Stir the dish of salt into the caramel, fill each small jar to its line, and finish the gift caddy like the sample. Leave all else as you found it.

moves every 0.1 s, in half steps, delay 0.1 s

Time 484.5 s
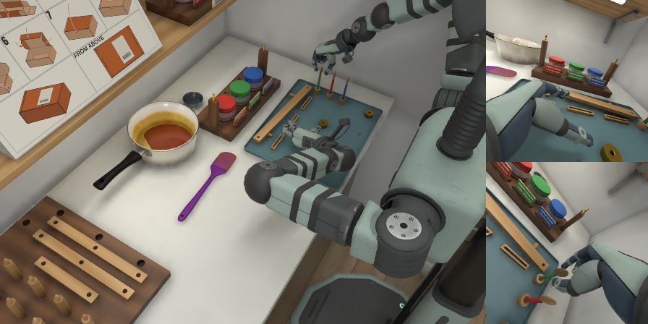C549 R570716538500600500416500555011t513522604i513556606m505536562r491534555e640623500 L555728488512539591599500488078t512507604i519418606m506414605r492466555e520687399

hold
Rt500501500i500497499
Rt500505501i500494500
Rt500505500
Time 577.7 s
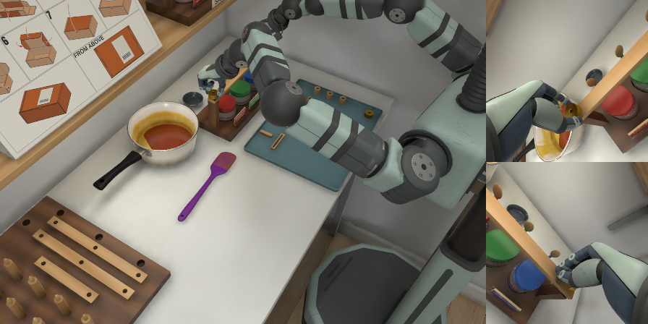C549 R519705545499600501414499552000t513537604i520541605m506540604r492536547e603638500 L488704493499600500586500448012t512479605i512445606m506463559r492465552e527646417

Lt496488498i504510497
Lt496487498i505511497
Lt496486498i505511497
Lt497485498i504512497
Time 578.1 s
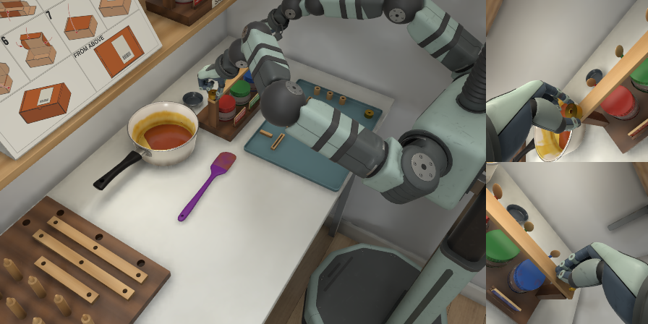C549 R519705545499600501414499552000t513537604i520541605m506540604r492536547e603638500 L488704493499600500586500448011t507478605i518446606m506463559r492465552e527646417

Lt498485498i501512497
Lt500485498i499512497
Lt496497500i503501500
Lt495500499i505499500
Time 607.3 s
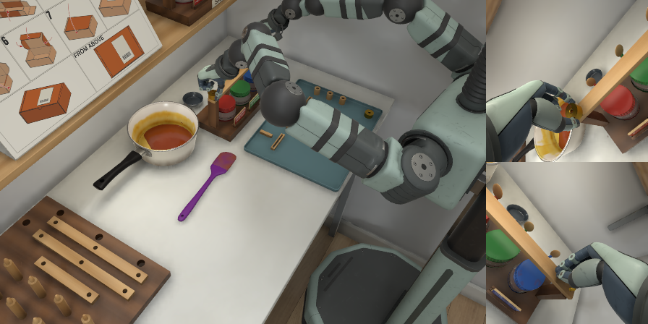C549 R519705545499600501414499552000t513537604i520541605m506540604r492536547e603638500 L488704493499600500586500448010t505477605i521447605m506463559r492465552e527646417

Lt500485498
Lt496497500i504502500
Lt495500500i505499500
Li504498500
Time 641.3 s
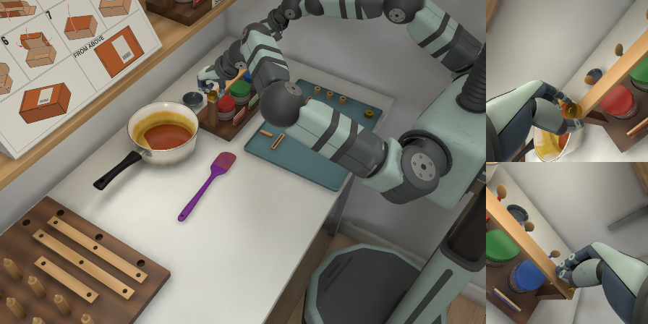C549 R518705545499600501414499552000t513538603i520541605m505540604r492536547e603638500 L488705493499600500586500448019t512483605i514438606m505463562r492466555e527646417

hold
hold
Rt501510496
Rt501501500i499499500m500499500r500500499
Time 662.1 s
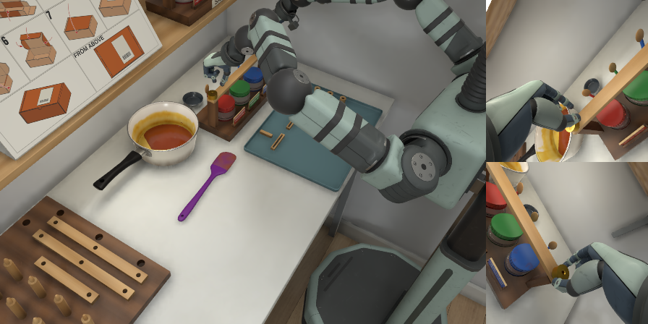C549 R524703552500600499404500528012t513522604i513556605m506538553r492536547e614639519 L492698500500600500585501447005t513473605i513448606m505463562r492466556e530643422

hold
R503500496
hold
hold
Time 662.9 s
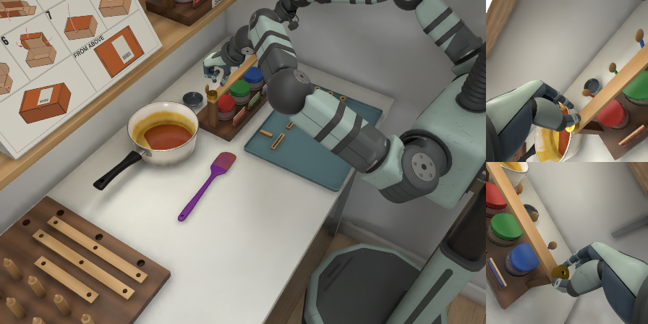C549 R524703552500600499404500528012t513522604i513556605m506538553r492536547e613639519 L492698500500600500585501447005t513473605i513448606m505463562r492466556e530643422

R501498497
R502498499
R502500499
hold
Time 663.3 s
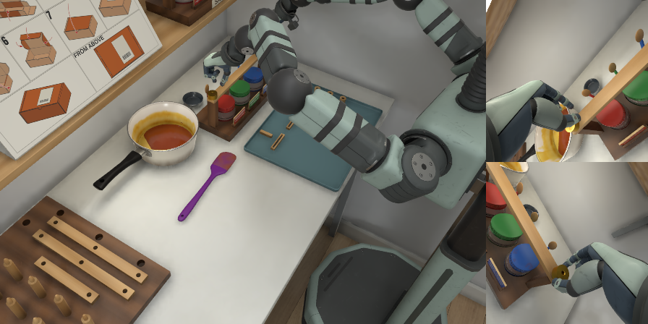C549 R524703552500600499404500528012t513522604i513556605m506538553r492536547e613639519 L492698500500600500585501447005t513473605i513448606m505463562r492466556e530643422

R502502499t502511498
hold
R502500499
R502498499
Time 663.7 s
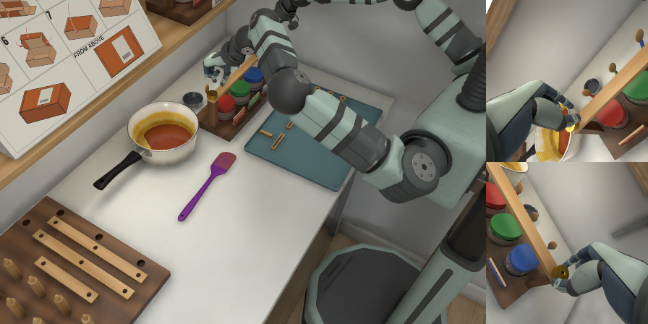C549 R524703552500600499404500528013t513522604i513556605m506538553r492536547e613640519 L492698500500600500585501447005t513473605i513448606m505463562r492466556e530643422

R502500499
R502502499
hold
R502504499
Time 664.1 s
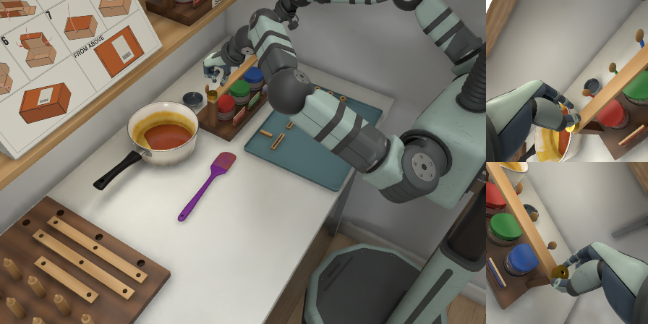C549 R524703552500600499404500528013t513521605i513555605m506538553r492536547e613640519 L492698500500600500585501447005t513473605i513448606m505463562r492466556e530643422

R502502499
R503500501
hold
hold
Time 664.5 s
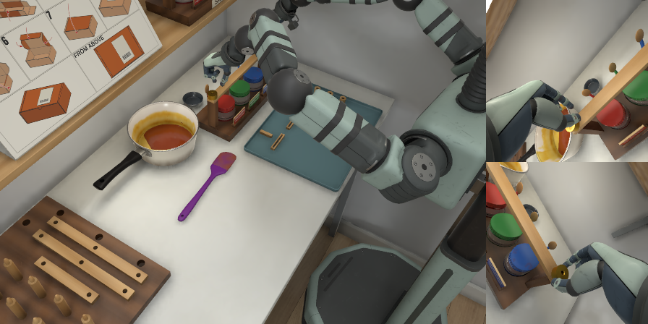C549 R524703553500600499404500528013t514521605i513555605m506538553r492536547e613640519 L492698500500600500585501447005t513473605i513448606m505463562r492466556e530643422

hold
hold
R504502500
R504500500
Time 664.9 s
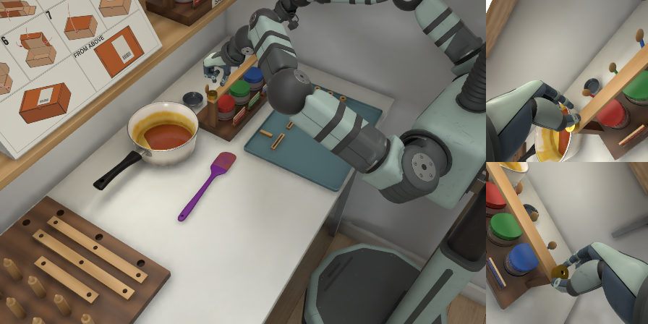C549 R524703553500600499404500528013t514521605i513555605m506538553r492536547e613640519 L492698500500600500585501447005t513473605i513448606m505463562r492466556e530643422

R507498501
hold
R506496499
R506494499
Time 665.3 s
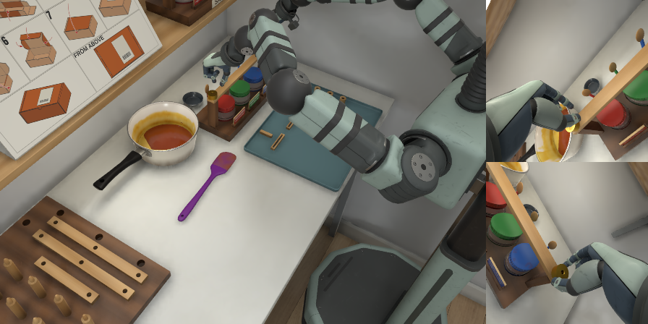C549 R524703553500600499404500528012t514522604i513556605m506538553r492536547e614639519 L492698500500600500585501447005t513473605i513448606m505463562r492466556e530643422

R506496499
R504500500
R504500498
R504502498
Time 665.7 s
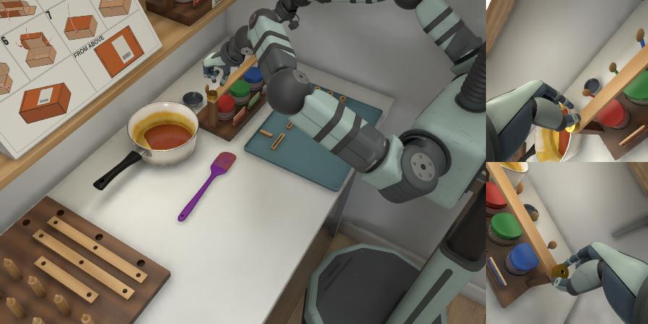C549 R524703553500600499404500528012t514523604i513557605m506538553r492536547e614639519 L492698500500600500585501447005t513473605i513448606m505463562r492466556e530643422

hold
R504504500
R506504499
R505500497
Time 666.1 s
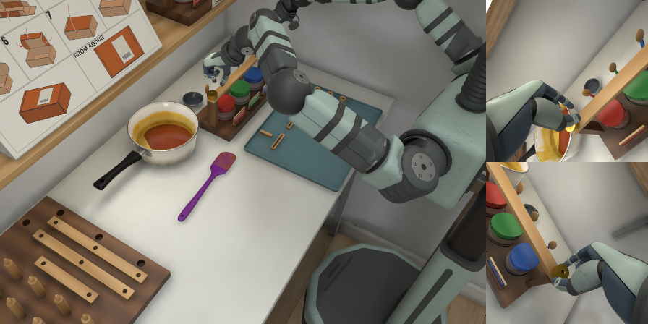C549 R524703552500600499404500528012t514523604i513557605m506538553r492536547e614639519 L492698500500600501585501447005t513473605i513448606m505463562r492466556e530643422

R504498495
R504500498t500508498
hold
R504502498
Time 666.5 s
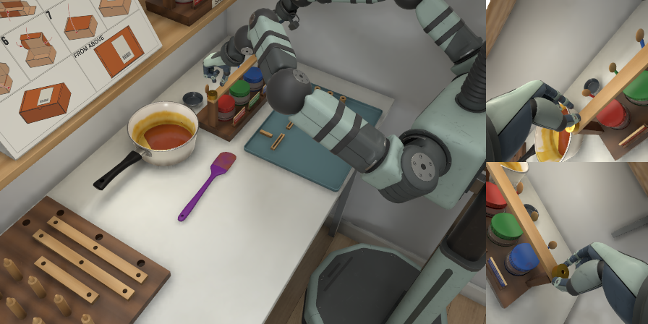C549 R524703552500600499404500528012t514523604i513557605m506538553r492536547e614639519 L492698500500600500585501447005t513473605i513448606m505463562r492466556e530643422

R504504498
hold
R503500494
R503500496
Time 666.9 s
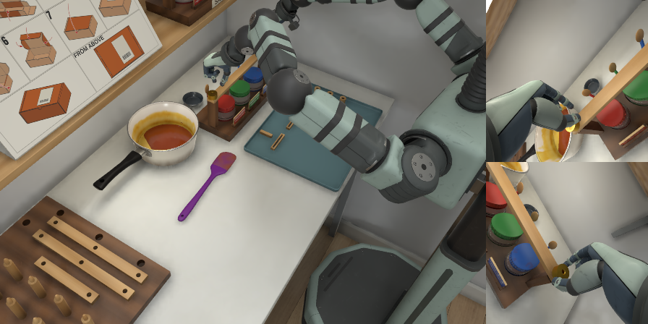C549 R524703552500600499404500528012t513523604i513557605m506538553r492536547e614639519 L492698500500600501585501447005t513473605i513448606m505463562r492466556e530643422

hold
hold
R502502499
hold
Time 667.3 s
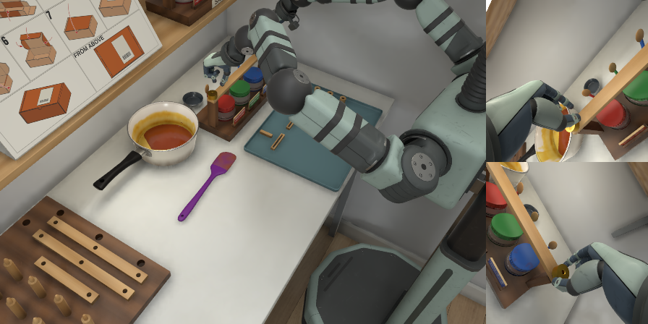C549 R524703552500600499404500528012t513523604i513557605m506538553r492536547e614639519 L492698500500600500585501447005t513473605i513448606m505463562r492466556e530643422

R504502498
R502500495
R499500494
R499498494
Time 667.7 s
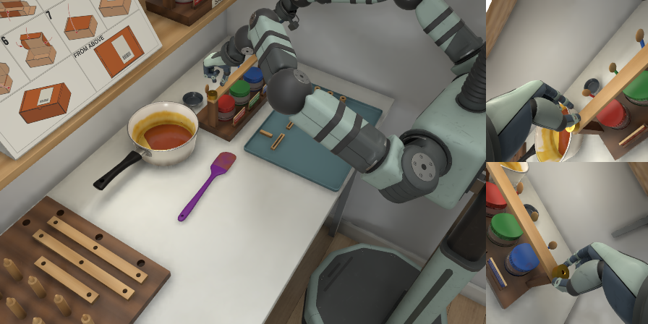C549 R524703552500600499404500528012t513523604i513557605m506538553r492536547e614639519 L492698500500600500585501447005t513473605i513448606m505463562r492466556e530643422

R499496494t502510497
R500496496
R501498497
hold
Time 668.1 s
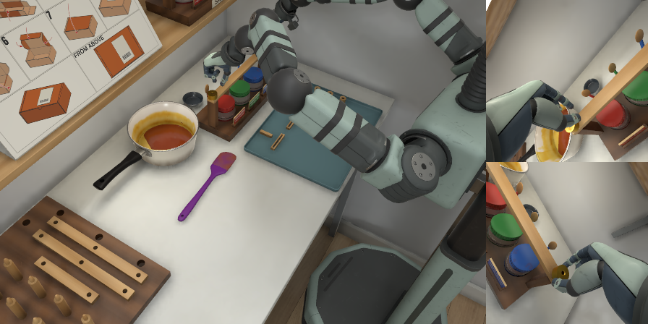C549 R524703552500600499404500528012t513522604i513556605m506538553r492536547e613639519 L492698500500600500585501447005t513473605i513448606m505463562r492466556e530643422

R503500496
hold
R501502497
R500502496
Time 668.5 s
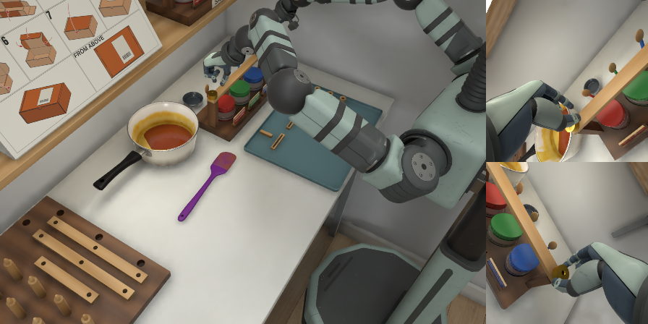C549 R524703552500600499404500528012t513522604i513556605m506538553r492536547e613639519 L492698500500600500585501447005t513473605i513448606m505463562r492466556e530643422

R499500494
R498498496
R499498498
R502500499
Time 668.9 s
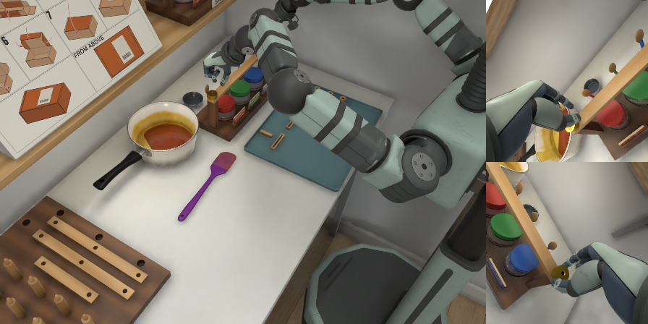C549 R524703552500600499404500528013t513521604i513555605m506538553r492536547e613640519 L492698500500600500585501447005t513473605i513448606m505463562r492466556e530643422

hold
R502502499
hold
R499500498
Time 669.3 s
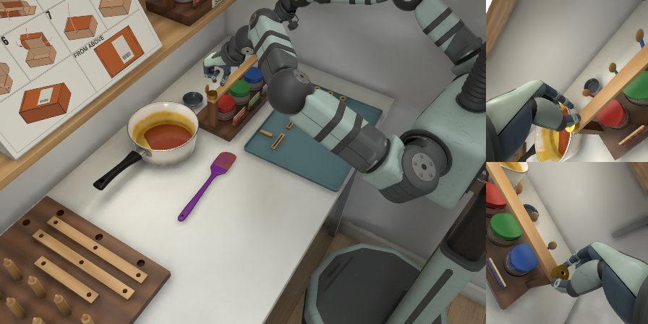C549 R524703552500600499404500528013t513521604i513555605m506538553r492536547e613640519 L492698500500600500585501447005t513473605i513448606m505463562r492466556e530643422

R500498500
R503500501
hold
R502502499
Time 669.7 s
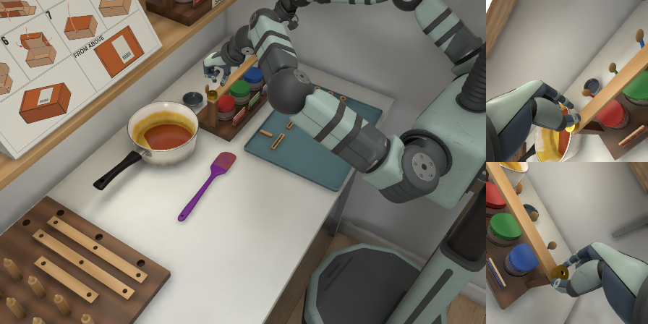C549 R524703553500600499404500528013t514521604i513555605m506538553r492536547e613640519 L492698500500600500585501447005t513473605i513448606m505463562r492466556e530643422

hold
hold
R501500502
R502500499
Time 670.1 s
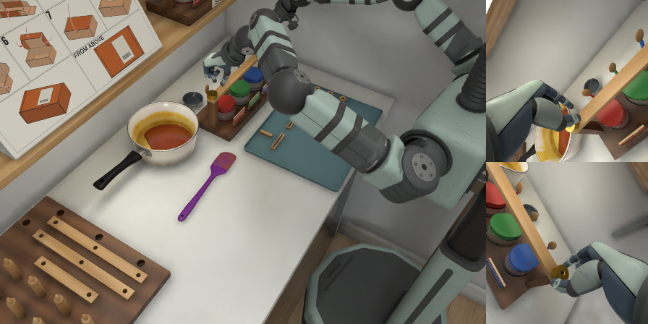C549 R524703553500600499404500528013t514521604i513555605m506538553r492536547e613640519 L492698500500600500585501447005t513473605i513448606m505463562r492466556e530643422

hold
hold
R504502498
R504504498
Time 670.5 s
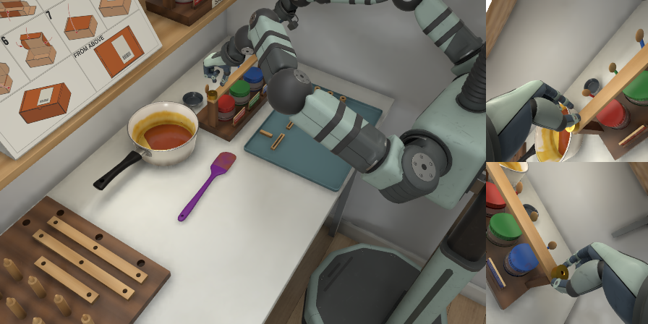C549 R524703553500600499404500528013t514521604i513555605m506538553r492536547e613640519 L492698500500600500585501447005t513473605i513448606m505463562r492466556e530643422

R503502501
R503500501
hold
hold
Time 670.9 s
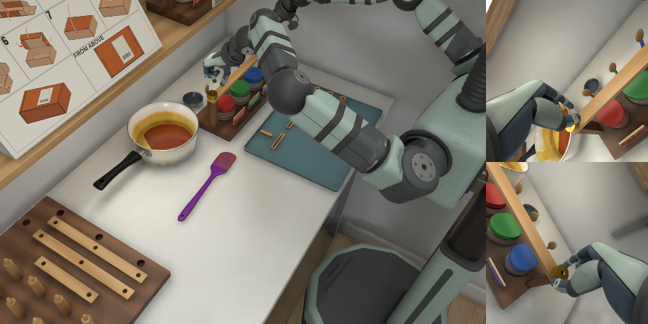C549 R524703553500600499404500528013t514521604i513555605m506538553r492536547e613640519 L492698500500600500585501447005t513473605i513448606m505463562r492466556e530643422

R504502500
hold
R504504500
R505502502
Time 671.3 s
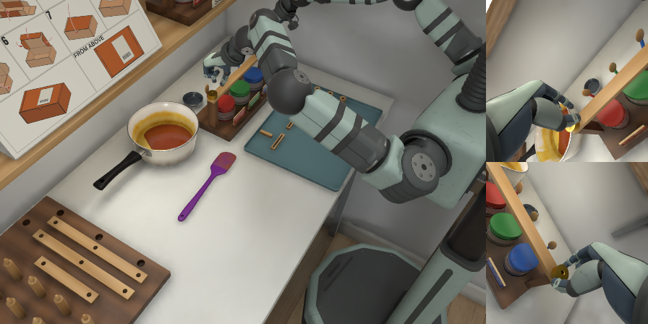C549 R524704553500600499404500528013t514521604i513555605m506538553r492536547e613640519 L492698500500600501585501447005t513473605i513448606m505463562r492466556e530643422

R505500502
R504500500
hold
R504502500
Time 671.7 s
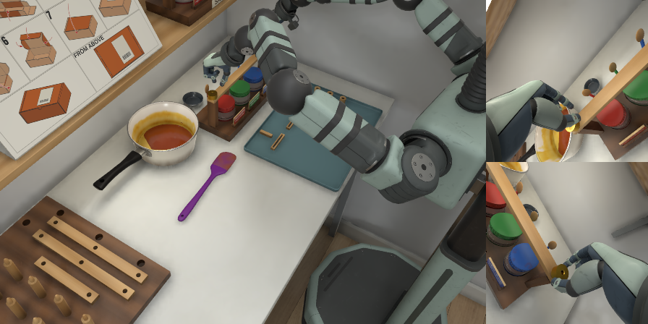C549 R524703553500600499404500528013t514521604i513555605m506538553r492536547e613640519 L492698500500600500585501447005t513473605i513448606m505463562r492466556e530643422

hold
hold
R507500501
R510500502
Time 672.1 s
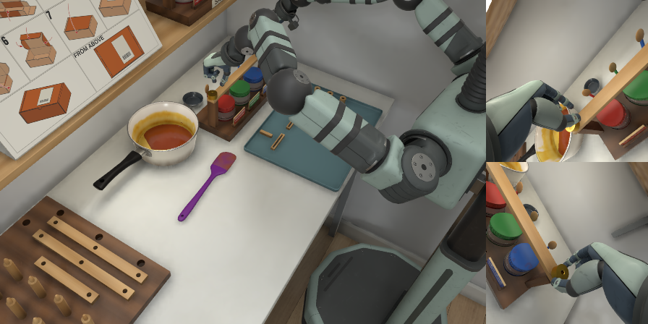C549 R524704553500600499404500528012t514522604i513555605m506538553r492536547e613639519 L492698500500600501585501447005t513473605i513448606m505463562r492466556e530643422

hold
R507496501
Rt499509498
R504500500
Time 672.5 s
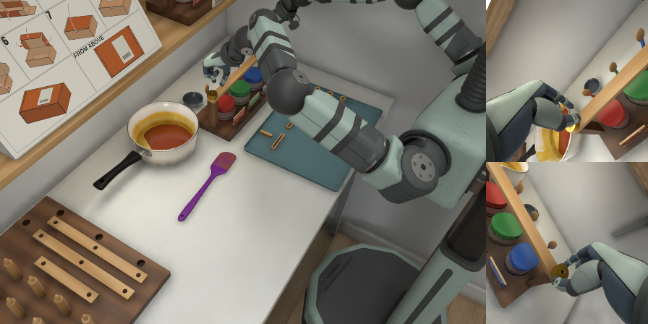C549 R524703553500600499404500528012t514523604i513557605m506538553r492536547e614639519 L492698500500600500585501447005t513473605i513448606m505463562r492466556e530643422

hold
R504502500
hold
hold
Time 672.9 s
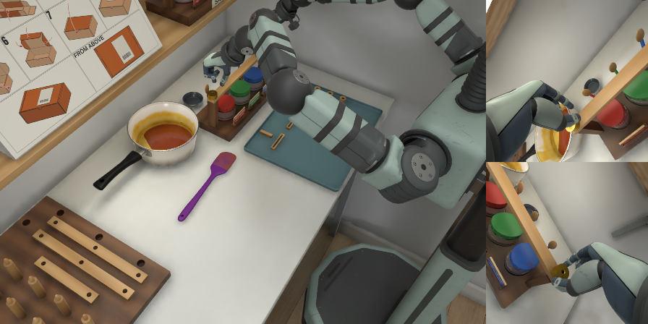C549 R524703553500600499404500528012t514523604i513557605m506538553r492536547e614639519 L492698500500600501585501447005t513473605i513448606m505463562r492466556e530643422

R507502501
R508500498
R504498500
R503500501
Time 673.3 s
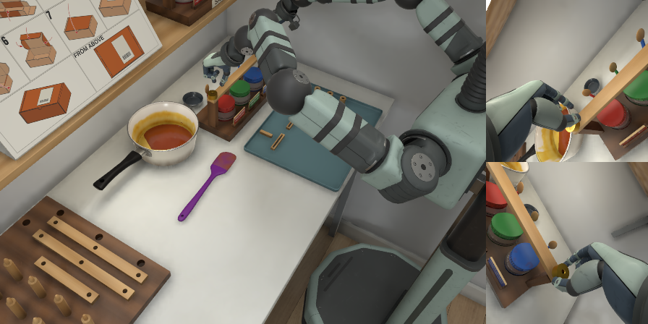C549 R524703552500600499404500528012t514523604i513557605m506538553r492536547e614639519 L492698500500600500585501447005t513473605i513448606m505463562r492466556e530643422

R504502500
hold
R502504499
R504502498
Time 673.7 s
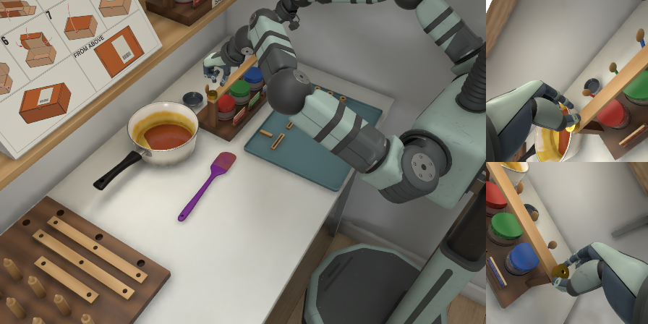C549 R524703552500600499404500528012t514523604i513557605m506538553r492536547e614639519 L492698500500600501585501447005t513473605i513448606m505463562r492466556e530643422

R507500496
R505500497
hold
R504502498
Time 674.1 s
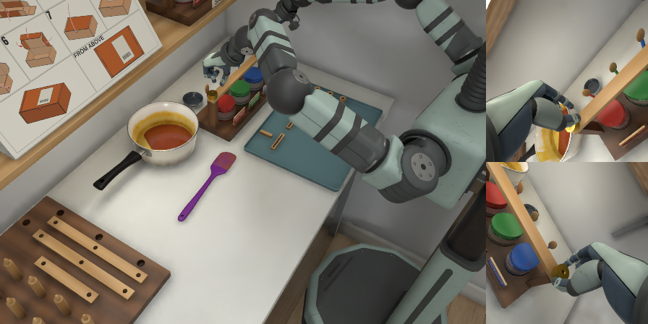C549 R524703552500600499404500528012t513523604i513557605m506538553r492536547e614639519 L492698500500600500585501447005t513473605i513448606m505463562r492466556e530643422

hold
R504504498
R503502496
R503500494
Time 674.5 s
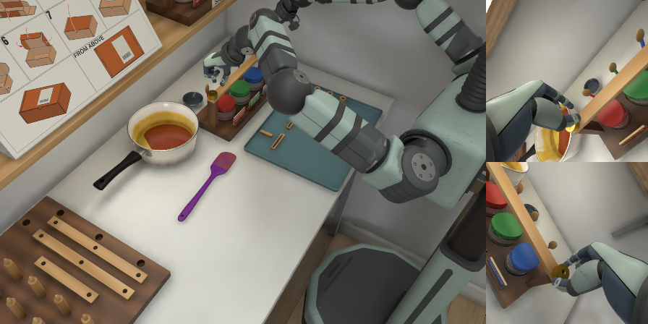C549 R524704552500600499404500528012t513523604i513557605m506538553r492536547e614639519 L492698500500600501585501447005t513473605i513448606m505463562r492466556e530643422

R503500496
hold
hold
R503502496
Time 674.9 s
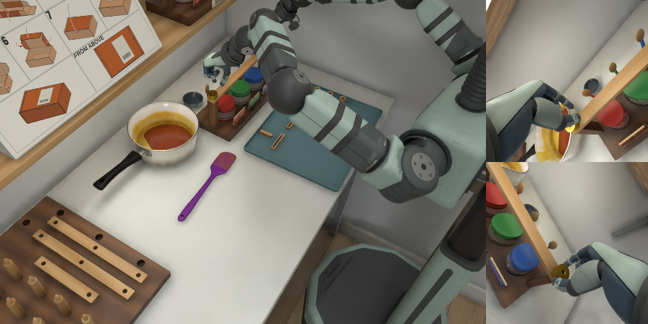C549 R524703552500600499404500528012t513523604i513557605m506538553r492536547e614639519 L492698500500600500585501447005t513473605i513448606m505463562r492466556e530643422

hold
R501500493
R501498493
R503498496
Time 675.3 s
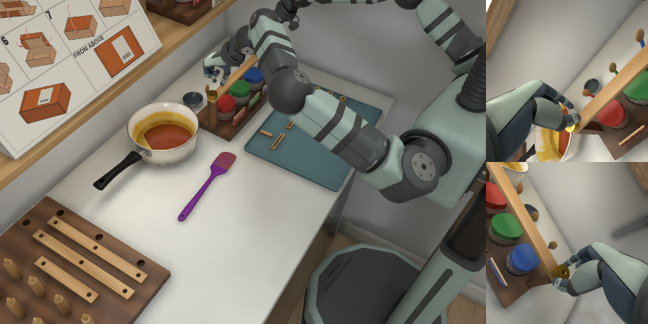C549 R524703552500600499404500528012t512523604i513557605m506538553r492536547e614639519 L492698500500600500585501447005t513473605i513448606m505463562r492466556e530643422

R501500497
R503502496
R503502496
hold
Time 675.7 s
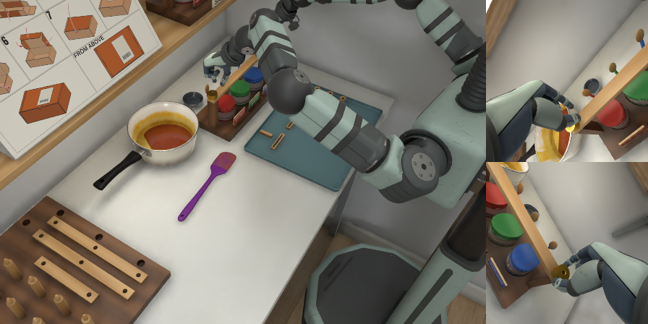C549 R524703552500600499404500528012t512523604i513557605m506538553r492536547e614639519 L492698500500600500585501447005t513473605i513448606m505463562r492466556e530643422

R500502496
R500500496
hold
R501500497
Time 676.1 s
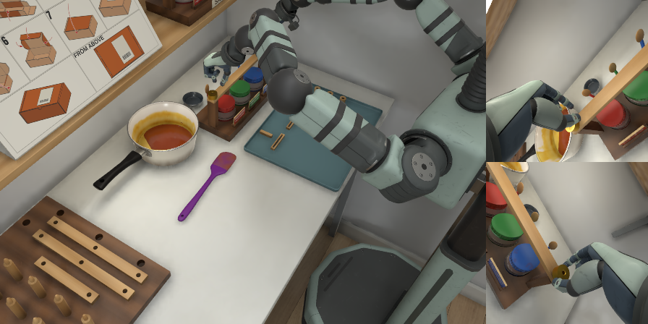C549 R524703552500600499404500528012t512522604i513556605m506538553r492536547e614639519 L492698500499600500585501447005t513473605i513448606m505463562r492466556e530643422

hold
hold
hold
R500498496t502510498
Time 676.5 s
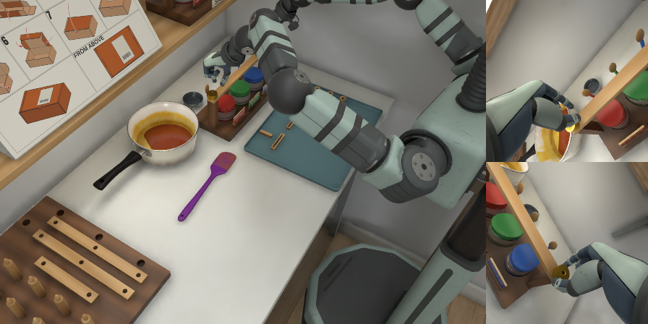C549 R524703552500600499404500528012t512522604i513556605m506538553r492536547e613639519 L492698500500600500585501447005t513473605i513448606m505463562r492466556e530643422

R498496496
R499498498
hold
hold
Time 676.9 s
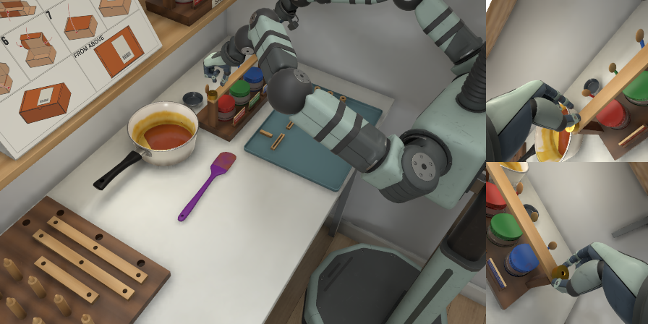C549 R524703552500600499404500528013t513521604i513555605m506538553r492536547e613639519 L492698500500600500585501447005t513473605i513448606m505463562r492466556e530643422

R501500497 L505524509500502500500t500497500i501504500
L508548519t500494500i501506500
L506546515i501507500
L503526505500502500500t500495500i501507499
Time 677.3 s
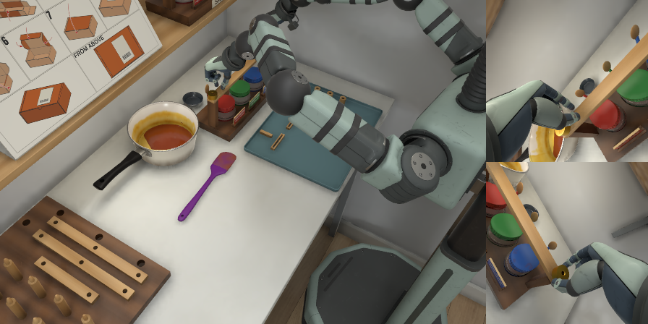C549 R524703552500600499404500528013t513521604i513555605m506538553r492536547e613639519 L493705503500600500585500447000t512470605i514452606m505463562r492466556e530645424

L501518497t501493500
R499500498 Lt502495499i500503499
Lt502493498i500506498r500500499
Lt503488495i502511496m501500497r500500497
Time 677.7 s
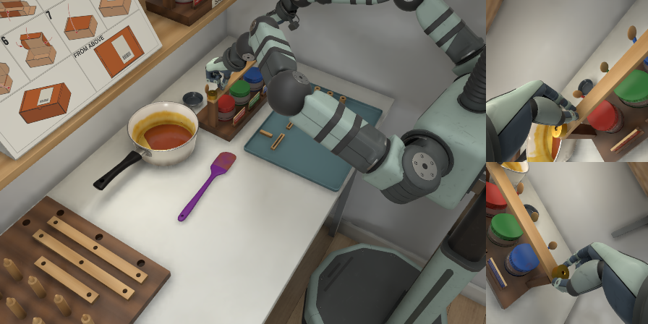C549 R524703552500600499404500528012t513522604i513556605m506538553r492536547e613640519 L493704503500600501584501446000t511468605i514457605m505463562r492466556e530646425

Lt504483494i503515494
Lt503483494
Lt503491498i500502499m500500497r500500498
L498514496t502492498i500499500r500500498
